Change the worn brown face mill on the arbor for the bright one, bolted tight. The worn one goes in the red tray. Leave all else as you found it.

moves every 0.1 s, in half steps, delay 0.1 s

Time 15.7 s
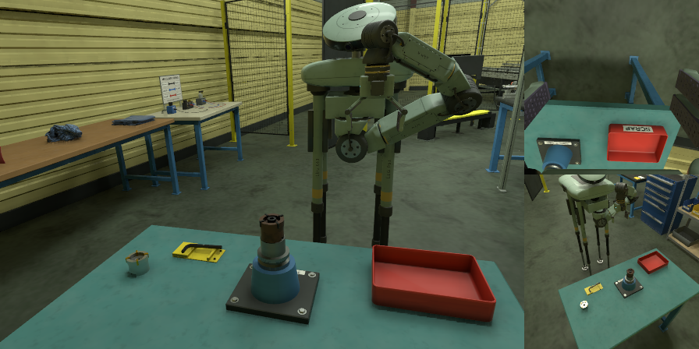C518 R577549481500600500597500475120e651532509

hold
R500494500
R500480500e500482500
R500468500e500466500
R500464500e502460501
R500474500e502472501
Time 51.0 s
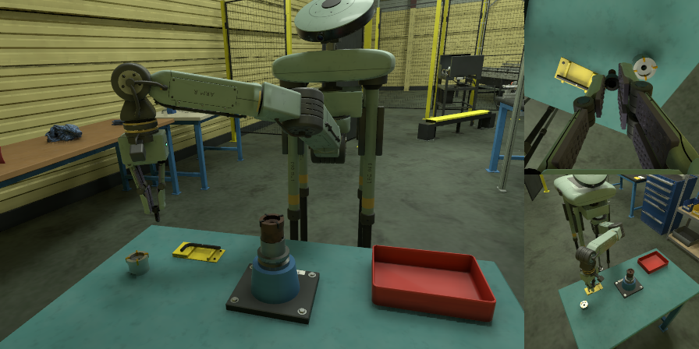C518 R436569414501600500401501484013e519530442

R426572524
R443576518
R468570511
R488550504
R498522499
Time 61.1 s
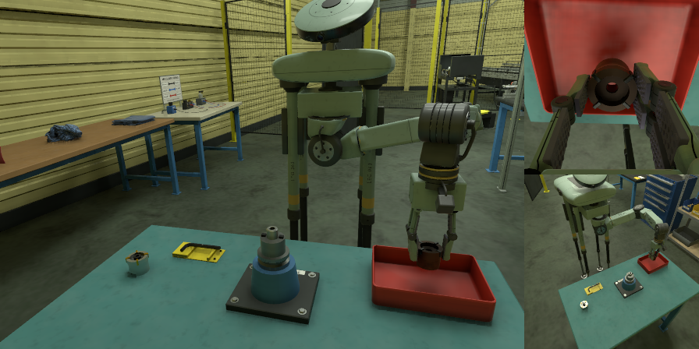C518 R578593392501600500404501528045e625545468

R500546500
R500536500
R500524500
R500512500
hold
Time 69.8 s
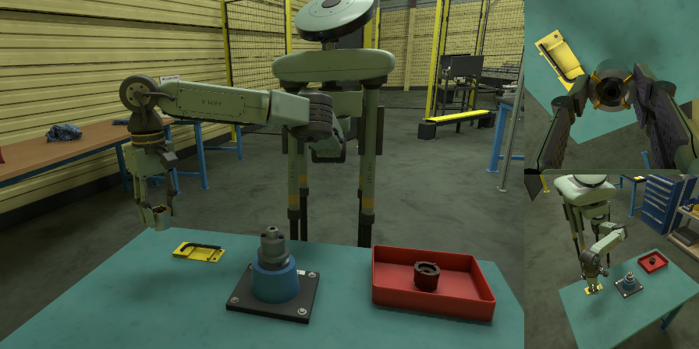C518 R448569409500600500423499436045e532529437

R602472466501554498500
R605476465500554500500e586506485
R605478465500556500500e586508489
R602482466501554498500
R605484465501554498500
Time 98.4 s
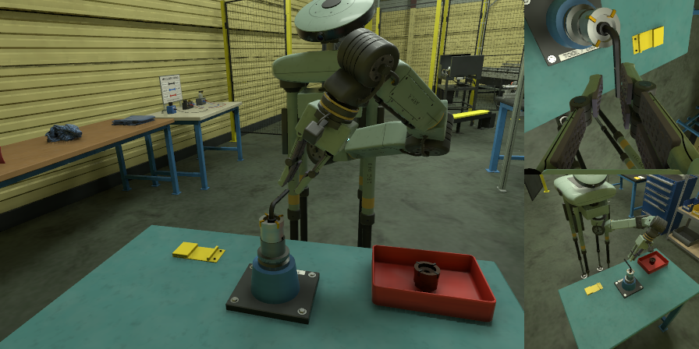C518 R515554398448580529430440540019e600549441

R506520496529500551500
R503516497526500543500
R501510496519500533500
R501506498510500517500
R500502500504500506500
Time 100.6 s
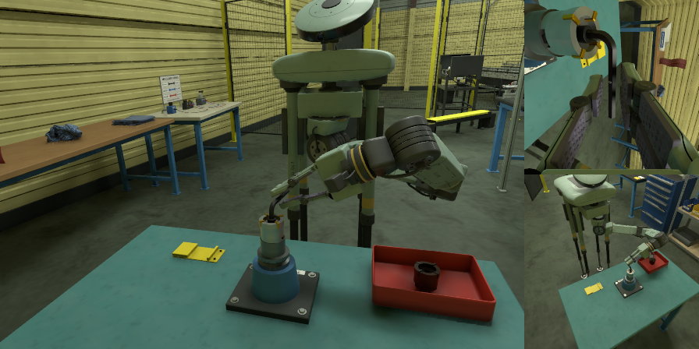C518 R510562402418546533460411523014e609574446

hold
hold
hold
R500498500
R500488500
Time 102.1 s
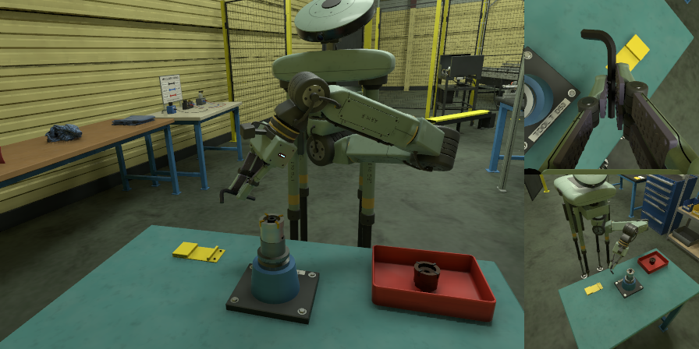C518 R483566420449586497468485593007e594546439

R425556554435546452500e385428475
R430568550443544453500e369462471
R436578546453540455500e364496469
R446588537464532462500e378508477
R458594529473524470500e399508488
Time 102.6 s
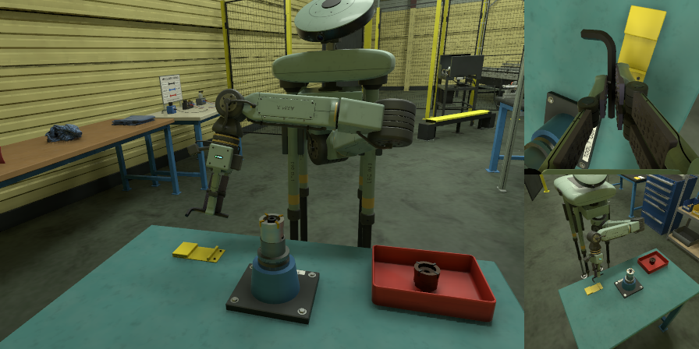C518 R464584433479591464513539591007e561537432

R478586517484514481500e438512492
R490570509493508491500
R499538504
R499514502
hold
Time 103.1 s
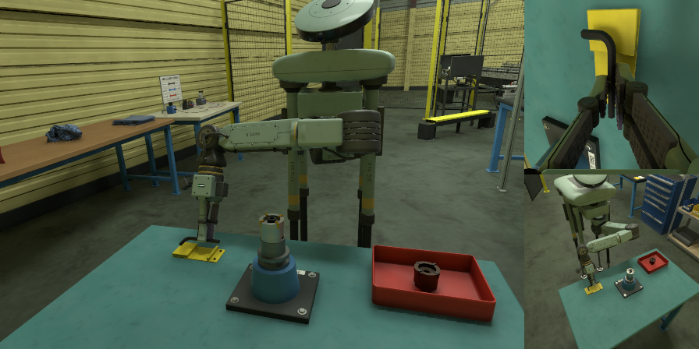C518 R460601436487589456527546585007e552540431

R501500498
R501502498
R501508498500498500500
R500516500
R500518500
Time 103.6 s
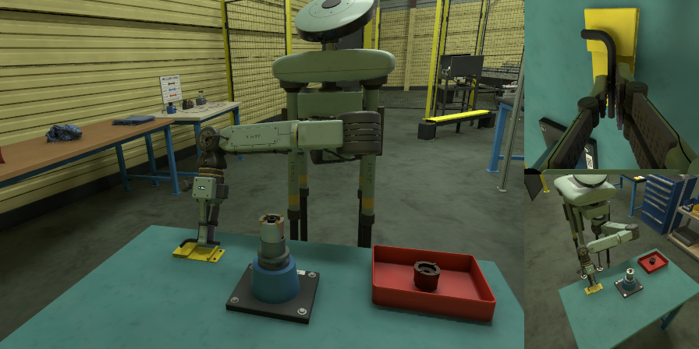C518 R460603436487589457526545585007e552540430

R502516501
R502510501
hold
hold
R500502500500500500510
hold
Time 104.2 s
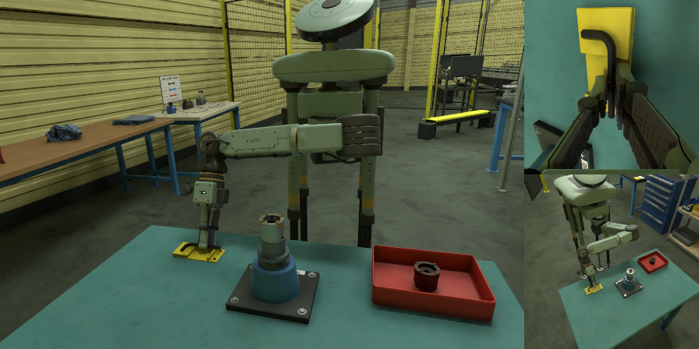C518 R460605436487589456526546585007e552541430

hold
hold
R501494503
R503484508
R504474512
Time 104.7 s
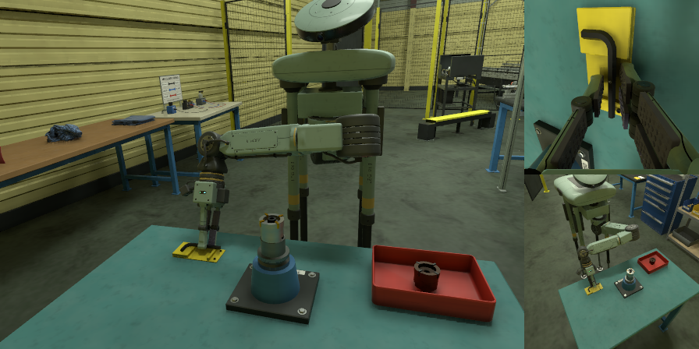C518 R460604436487589456526546585017e552540430

R506468517
R503472514
hold
R500496500
hold
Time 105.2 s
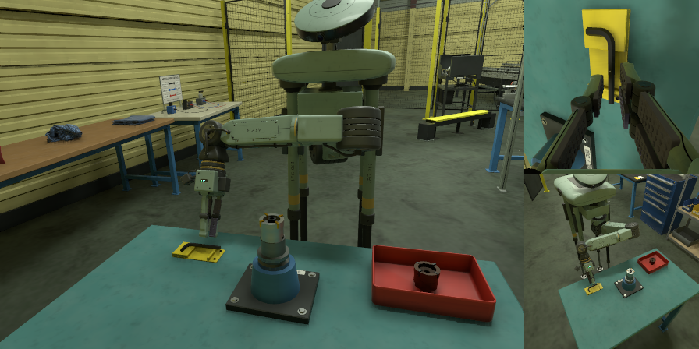C518 R461598439487589456526546585017e552538431

hold
R503464510500500500540
R506430517500500500540
R505406519500500500540
R504410512501500498540
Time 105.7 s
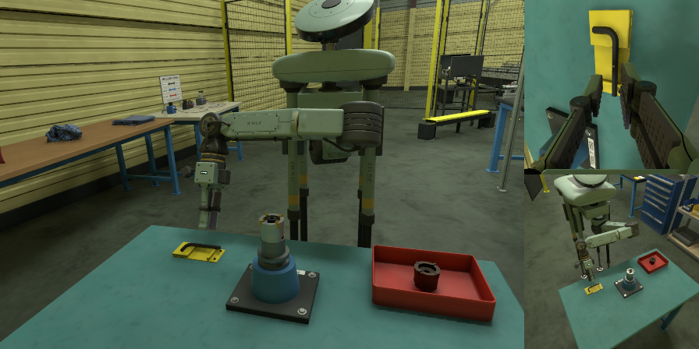C518 R462589441486589456526546585025e553532434

R500426504501500498540
R499446502501500498534
R500470500
R500492500500500500500
hold
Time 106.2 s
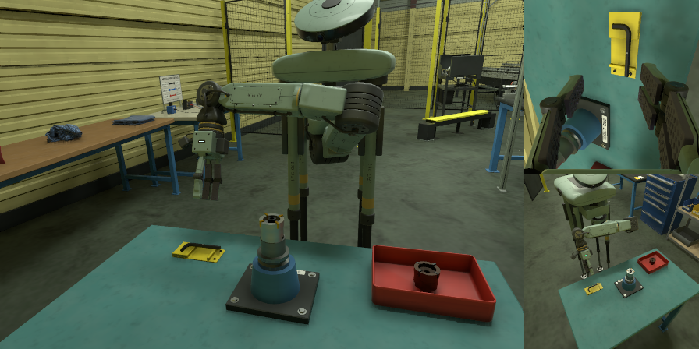C518 R462574443487589457527545585069e554527436

hold
hold
hold
hold
hold
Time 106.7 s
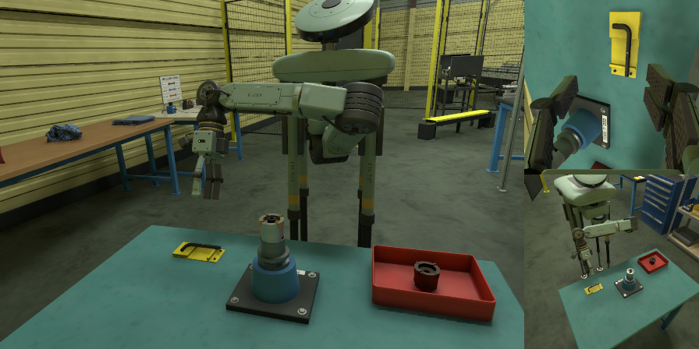C518 R462574442487589457526545585071e554527436

hold
hold
hold
hold
hold
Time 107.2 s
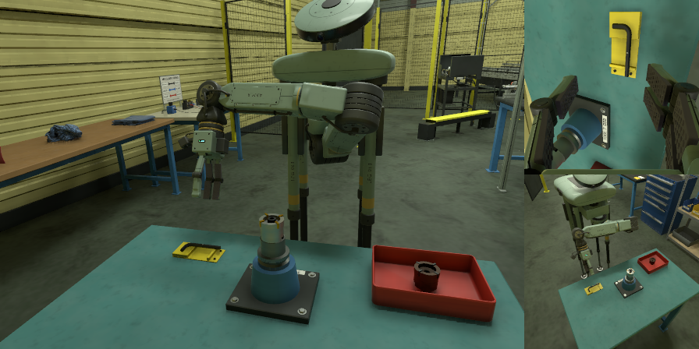C518 R462574443487589457526545585072e554527436

done
